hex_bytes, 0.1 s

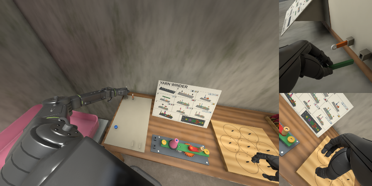R 494 485 44, 0 100 1, 7 -1 100, 33, tips 12 16 104, 20 62 105, 5 62 105, -9 34 55, -18 33 50. L -119 587 592, 18 50 85, -98 0 20, 2, tips 12 -32 105, 21 -45 106, 6 -47 105, -8 -34 48, -18 -34 43. Base. Camera 699, 0 72 70, 100 0 0

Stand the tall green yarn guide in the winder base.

80080080080080080095880080080080080080080080080080080080080080080084C74574982D8227AEFFF800800800800800800800800800800800800800800800800800800
